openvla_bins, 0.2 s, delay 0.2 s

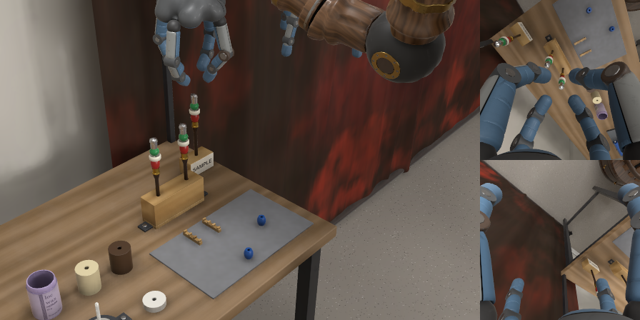R 184 -287 1488, 0 84 55, -73 37 -57, 195, tips 0 -110 179, 109 0 179, 0 109 179, -109 0 179. L -87 -170 1204, -1 81 59, 89 28 -37, 43, tips 0 31 179, 31 0 179, 0 -32 178, -32 0 179. Camera 852, 0 -84 -55

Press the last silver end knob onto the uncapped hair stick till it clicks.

done
